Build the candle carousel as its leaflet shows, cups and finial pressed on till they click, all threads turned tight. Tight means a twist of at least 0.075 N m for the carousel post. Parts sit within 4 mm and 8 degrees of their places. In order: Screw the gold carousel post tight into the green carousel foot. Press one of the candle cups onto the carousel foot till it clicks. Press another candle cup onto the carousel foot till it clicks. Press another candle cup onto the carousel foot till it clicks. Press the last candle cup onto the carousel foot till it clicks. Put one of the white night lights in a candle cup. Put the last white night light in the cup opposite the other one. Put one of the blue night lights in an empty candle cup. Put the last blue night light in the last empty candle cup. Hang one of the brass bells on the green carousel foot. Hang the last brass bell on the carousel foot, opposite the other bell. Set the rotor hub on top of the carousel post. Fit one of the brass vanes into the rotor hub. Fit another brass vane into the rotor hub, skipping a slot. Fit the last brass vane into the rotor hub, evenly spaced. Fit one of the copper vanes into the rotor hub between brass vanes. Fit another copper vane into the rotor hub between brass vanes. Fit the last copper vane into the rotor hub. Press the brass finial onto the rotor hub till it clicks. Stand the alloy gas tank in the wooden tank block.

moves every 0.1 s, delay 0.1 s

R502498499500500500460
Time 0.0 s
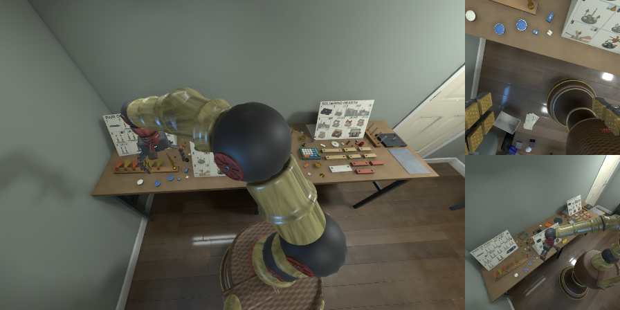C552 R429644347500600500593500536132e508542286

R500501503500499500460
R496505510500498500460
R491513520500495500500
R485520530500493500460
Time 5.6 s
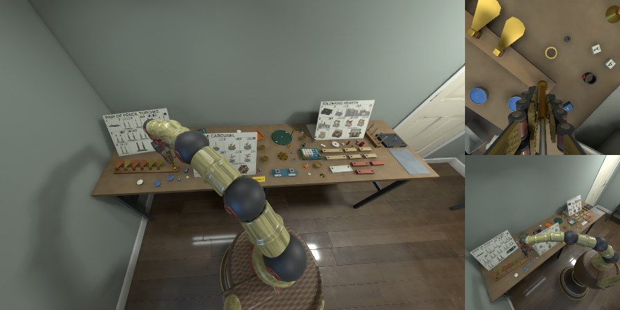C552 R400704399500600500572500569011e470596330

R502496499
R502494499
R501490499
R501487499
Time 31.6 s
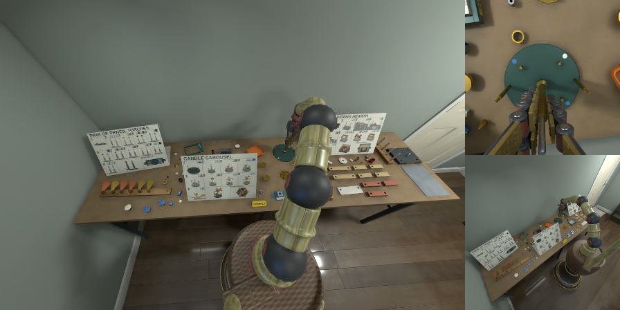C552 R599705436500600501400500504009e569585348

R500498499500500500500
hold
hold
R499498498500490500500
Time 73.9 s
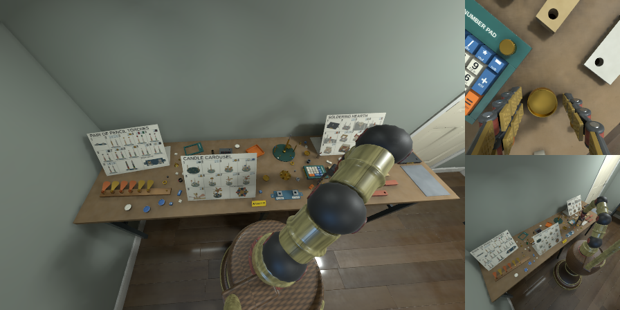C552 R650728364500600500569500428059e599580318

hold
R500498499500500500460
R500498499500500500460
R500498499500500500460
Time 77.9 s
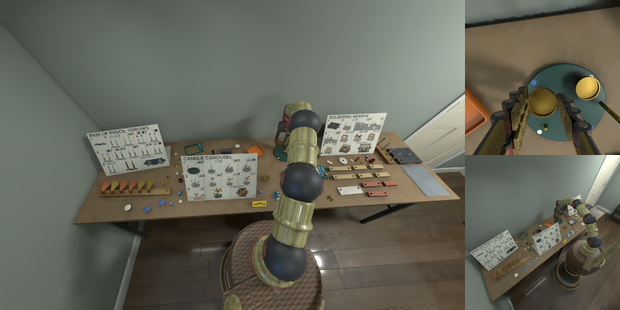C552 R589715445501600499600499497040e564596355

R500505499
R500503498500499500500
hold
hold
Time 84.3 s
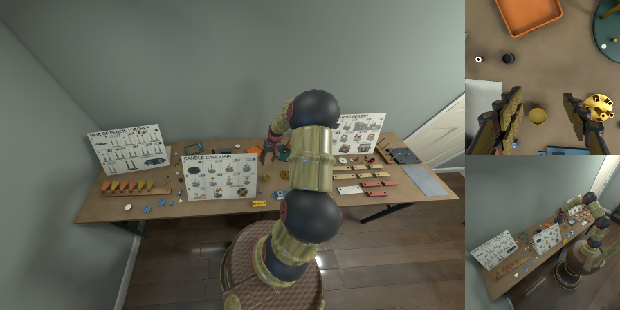C552 R557705395500600502598499520059e547559324

R498517483498498500500
R499514493
R500510497
R500505498
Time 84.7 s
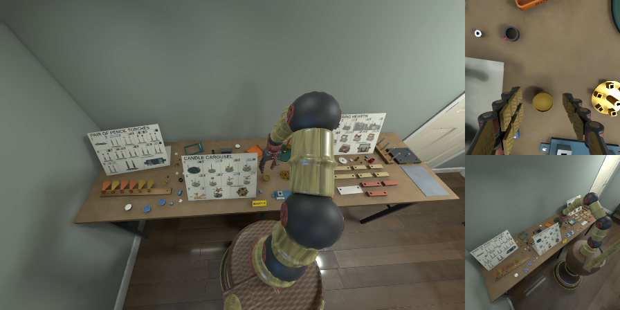C552 R556712387500600500597500523059e547560323

R500502498
R499499499501499500500
hold
R500498499500500500500
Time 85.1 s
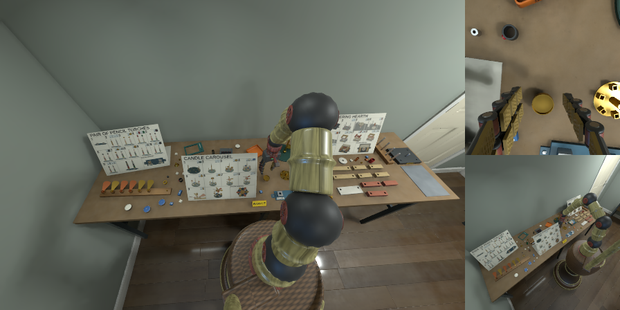C552 R556714386500600501597500524059e547561324

hold
hold
R500501493
R502505487
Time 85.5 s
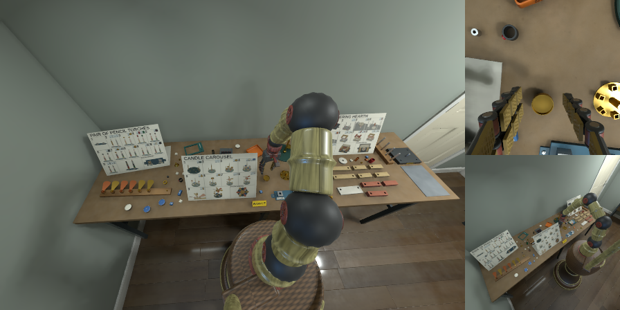C552 R556714387500600501597500524059e548561324

R503511482
R504514483
R502515487
R501512494
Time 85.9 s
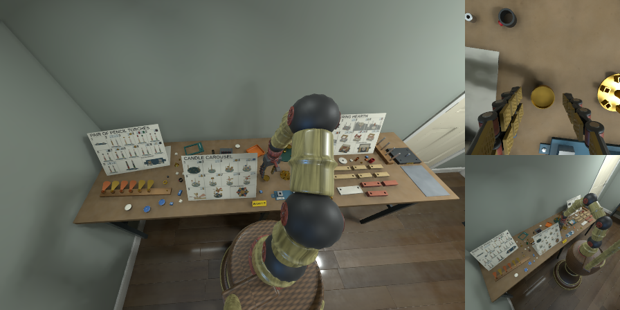C552 R557718381500600501597500524059e549562324

R500508498
R500504499
hold
hold
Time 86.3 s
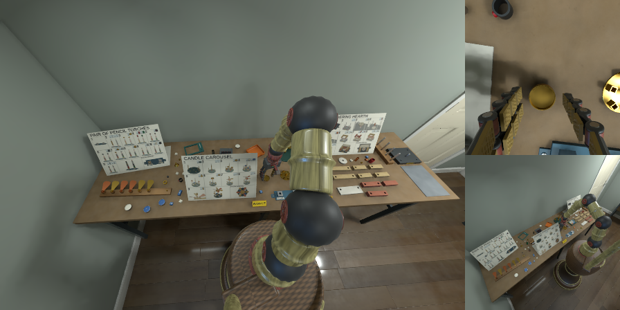C552 R558723380500600500597500524059e549564326

hold
R499503498
R499508498499499501500
R499510498
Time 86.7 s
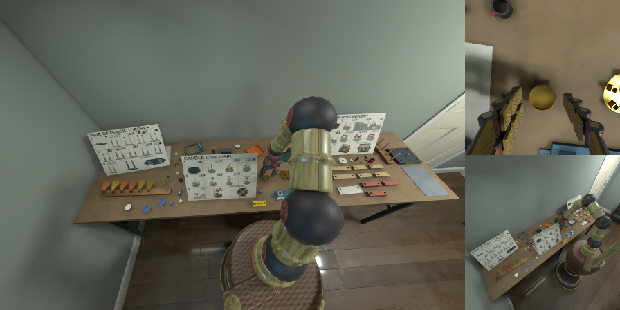C552 R558724379500600500597500524059e549564326

R500508499500500500500
R500505499
R499503499501500500460
R499500499500500500460
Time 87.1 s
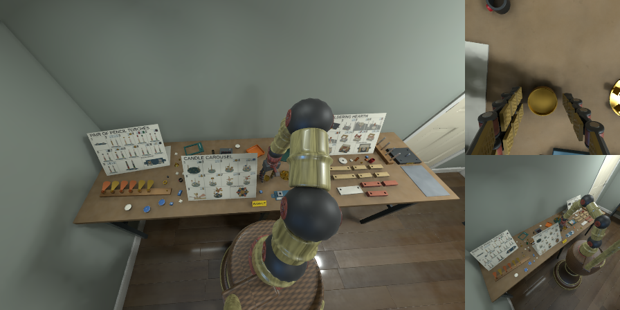C552 R558728379500600500597500524059e550567329

R500499498500500500460
R500498499
R500498499500500500460
R499498499500500500460
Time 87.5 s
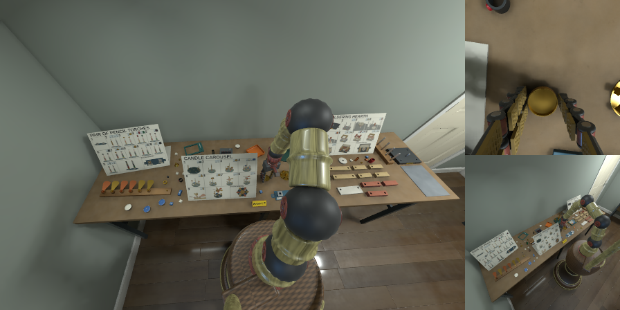C552 R558728379499600500597501524042e550568329

R499498499500500500490
R499498499501500500490
R500497499501500500490
R500490498
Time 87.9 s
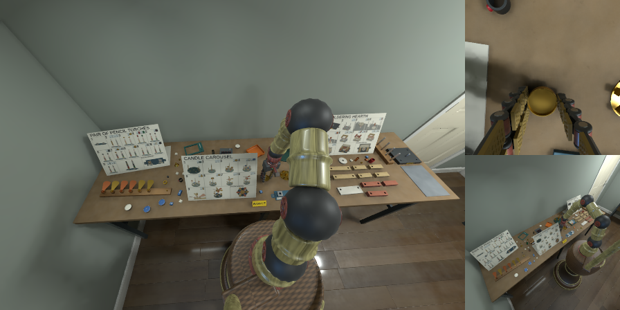C552 R558728379499600500597501524040e550568329

R500479499
R499464499
R500454500499499500500
R505451507499495500500
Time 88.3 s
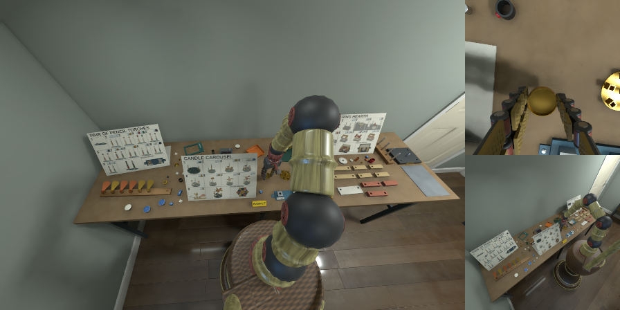C552 R558718379499600501597500524040e549562324

R511457516499489500500
R519472529499479500500
R526487539500470500500
R531496544500466500500
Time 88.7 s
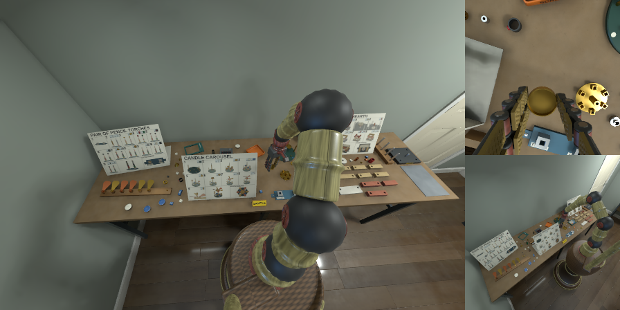C552 R564703389499600499589501545040e550556320

R532499545501465500500
R532498544501465500500
R531498544502465500500
R530500543502465499500
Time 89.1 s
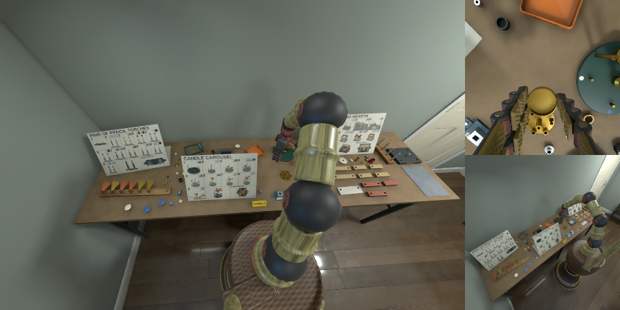C552 R577703407499600498556502583040e556564330

R527505540502465499500
R523513533502467500500
R517521525501471500500
R510524514501479500500
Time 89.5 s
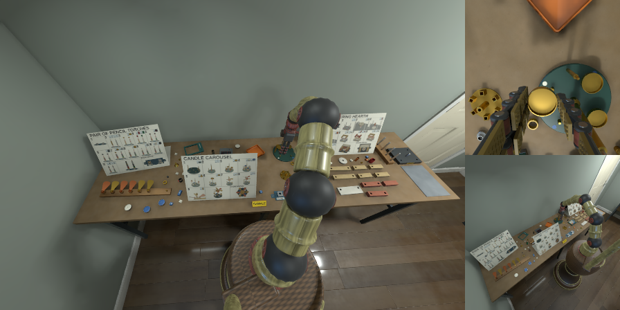C552 R588707422499600499510501599040e563575341

R504522507502486499500
R501516501502492499500
R499510498501495500500
R499506499500497500500
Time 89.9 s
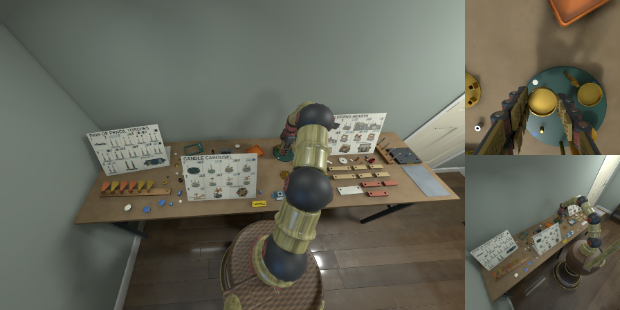C552 R590717425500600500491500600040e565583346

R499504499500498500500
hold
hold
hold
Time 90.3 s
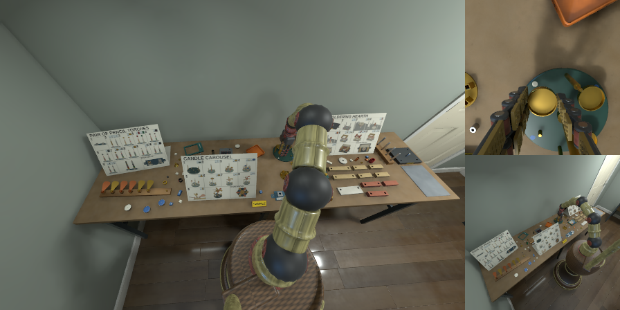C552 R590718426500600500489500599040e565584347

hold
R500502498
R501506498501500500500
R501506499
R500503499
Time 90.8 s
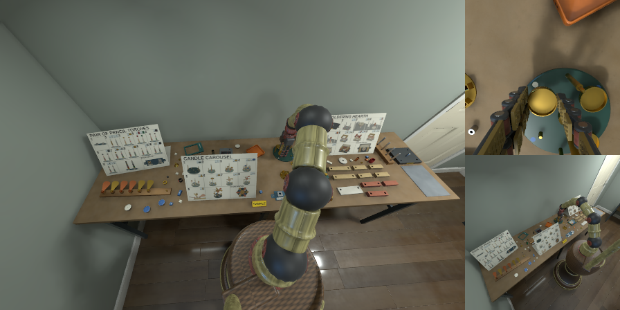C552 R590721426500600500489500599040e565585347

hold
R499499498
hold
hold
R500498499
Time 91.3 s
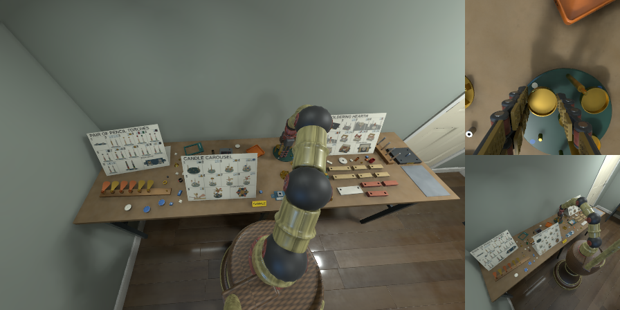C552 R590722426500600500489500599040e566586347

R500498499501500500500
R500499499
R499501499
R499503499
R500504499
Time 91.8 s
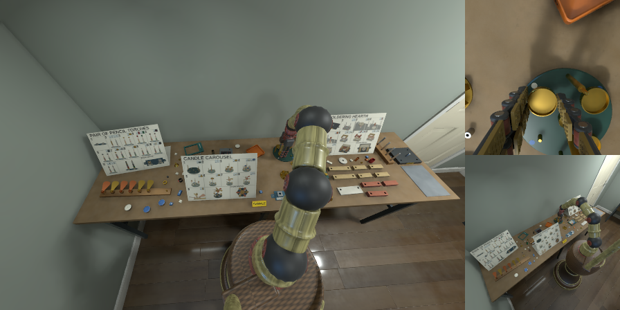C552 R590723426500600501489499599040e566586347

R500503499
R500503499
R499503499
R499503499
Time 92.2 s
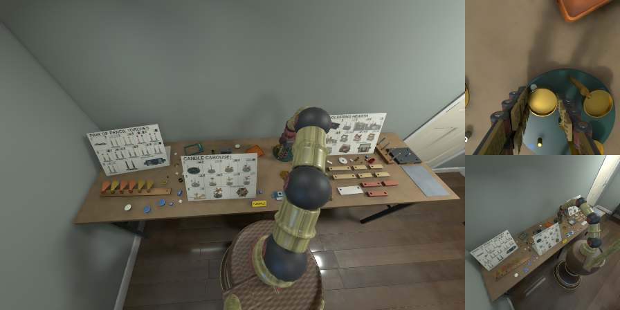C552 R590725426500600501489499599040e566588348

R499503499
R499505499
R500507499
R500510499
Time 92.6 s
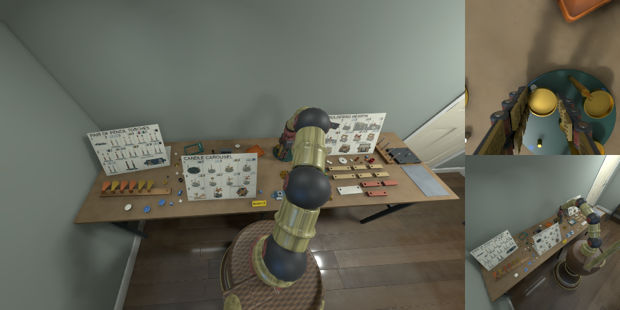C552 R590725427500600501489499599040e566589350

R499512499
R500498500
hold
R500498499
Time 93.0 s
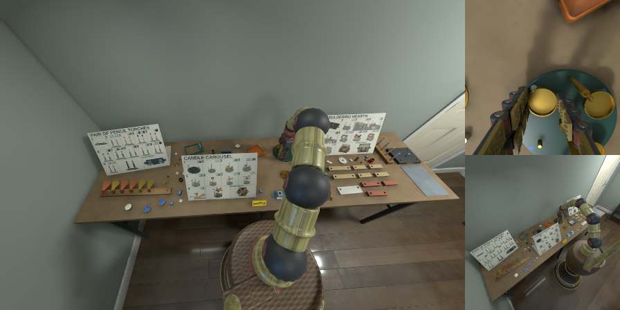C552 R590725427500600500489500599040e566589350

hold
hold
hold
R500498499501500500511
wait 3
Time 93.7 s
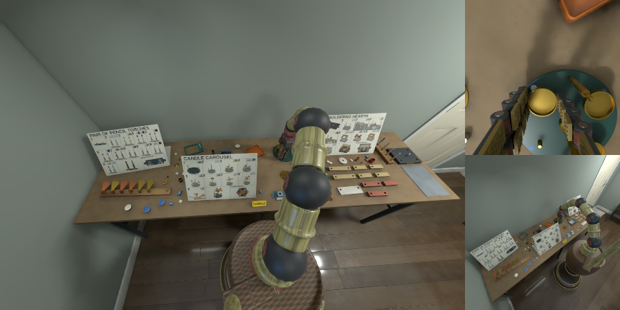C552 R590725426500600500489500599040e566589349

hold
hold
hold
hold
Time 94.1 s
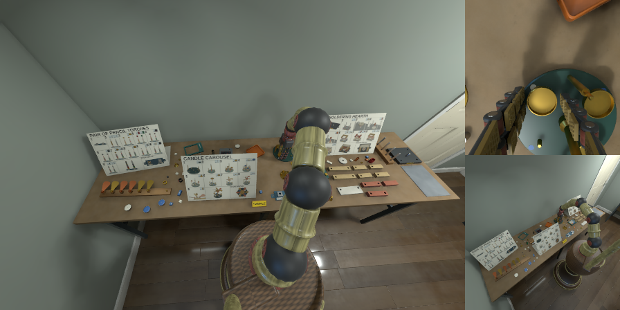C552 R590726426500600501489499599051e566588349

R499497499
R499490499
R499479499
R500462499
R500448498
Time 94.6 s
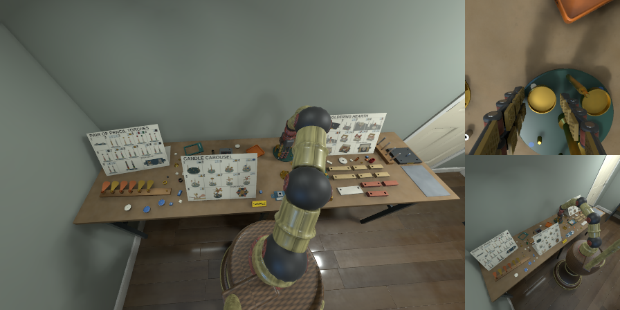C552 R590722426500600501489499599051e565586347

R499438498
R499434499
R500432500
R501434499499501500508
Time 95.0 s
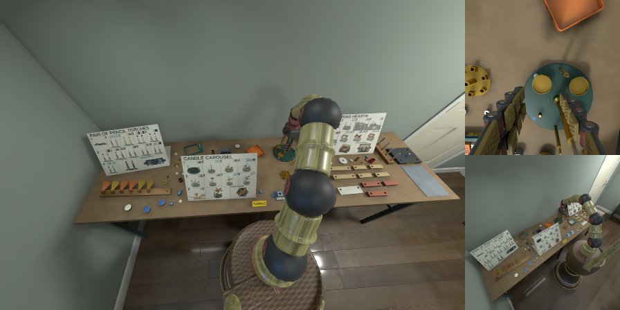C552 R590699426500600502489498599051e563573340

R507441501499504500500
R514453502499510500500
R522476504500521500500
R528498505500531500500
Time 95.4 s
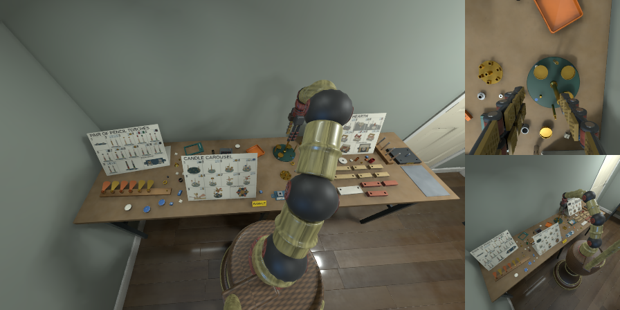C552 R593675427500600501495499600051e563564334

R532516506499536501500
R535522507500538500500
R536523507500538500500
R536522506501537500500
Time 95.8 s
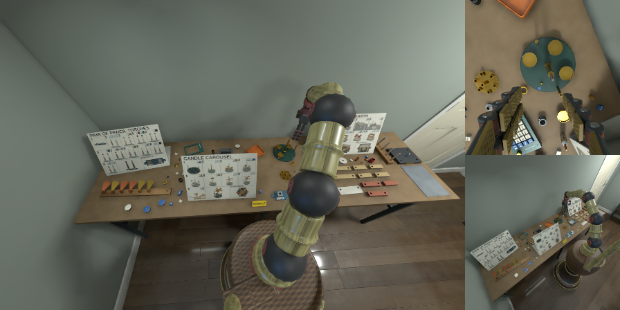C552 R606679430500600501543500590059e569571338

R536522506501537499500
R536523506500537499500
R536523507500537499500
R536524507501537499500
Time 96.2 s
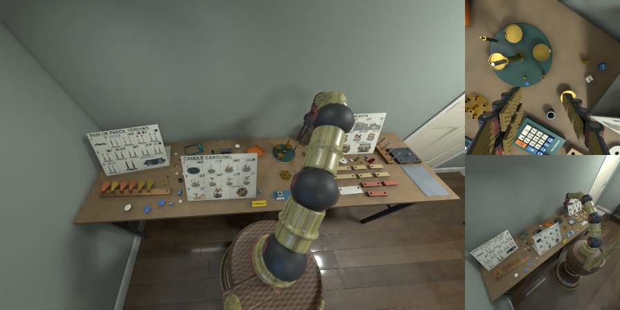C552 R621689433500600500583500555059e578582344

R536523507501537499500
R535522507501537500500
R531523506501535500500
R526524504501532499500
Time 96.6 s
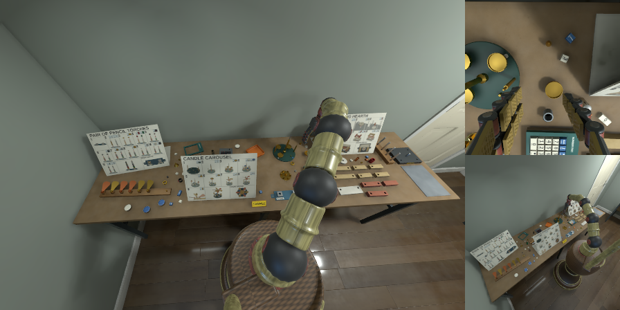C552 R636699436500600500600500504059e587597349

R517522502501524499500
R510520501501517499500
R504515500501511499500
R501510499500507499500
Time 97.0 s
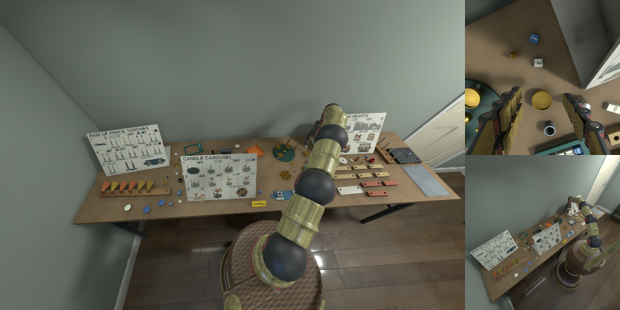C552 R645710438500600501595500467059e592609351

R499505499500504500500
R499503499501502500500
R499501498
hold
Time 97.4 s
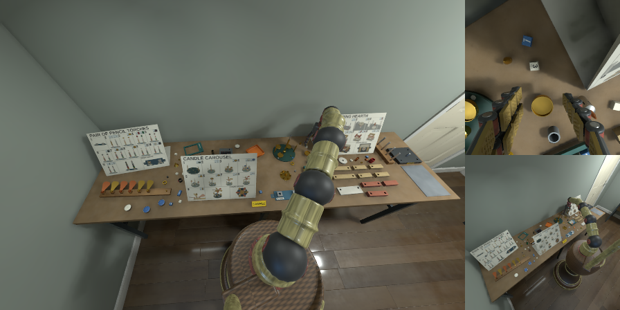C552 R645714439500600501592500460059e593612352

R499498498500500500500
hold
hold
R496500493
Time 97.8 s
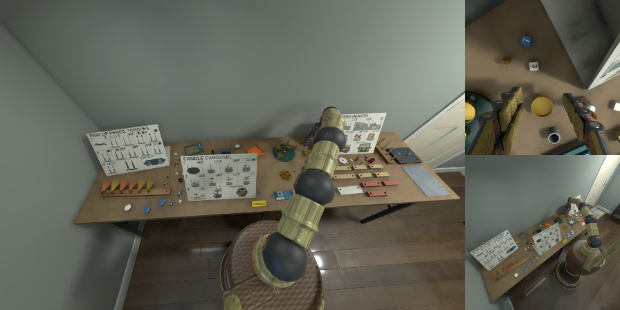C552 R645714438500600501592500460059e593612352

R493504487
R491509482
R490513481499500500500
R493514486
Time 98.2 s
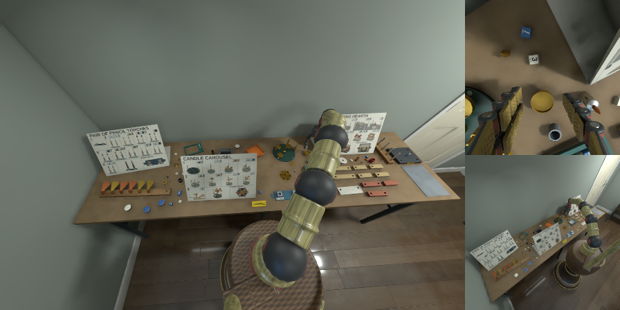C552 R643717435500600501592500460059e592608350

R496512494
R499508498
R499504498
hold
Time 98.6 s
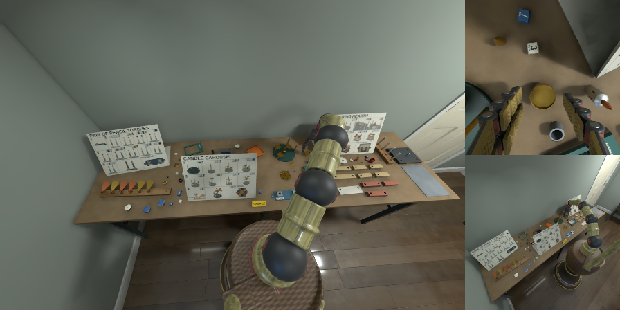C552 R641723431500600500592500460059e592608350

hold
hold
hold
R500503499
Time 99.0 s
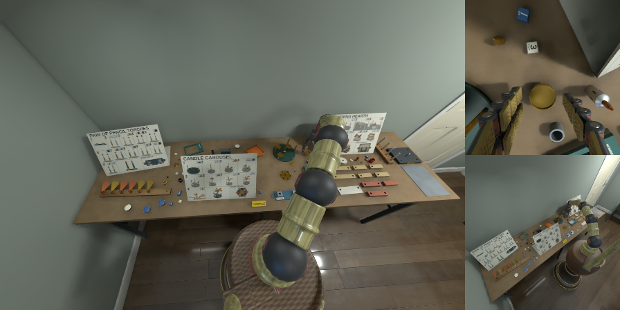C552 R641723431500600500592500460059e592608350

R500508499
R499510499
R499508499
R499505498
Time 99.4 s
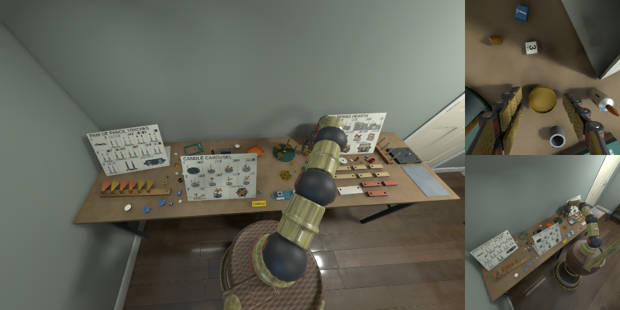C552 R642726431500600500592500460059e592611350

R499503498501501500460
R500500499501501500460
R499498498500500500460
hold
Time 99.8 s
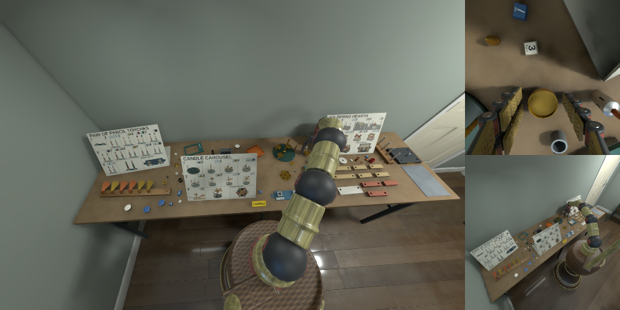C552 R642729432500600501591500459059e592612351

R499498499500500499460
R499498499500500499460
R499498498500500500460
hold
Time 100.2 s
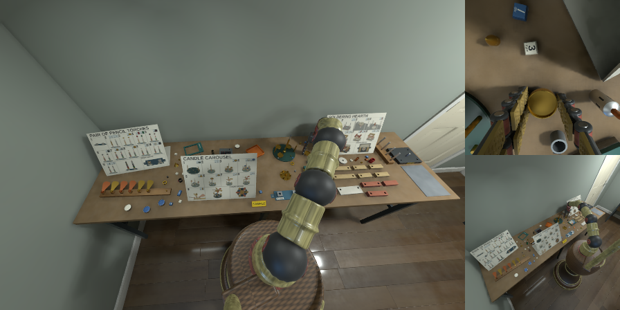C552 R642728432501600500591499460041e592612351

hold
hold
R499497499
R499490499
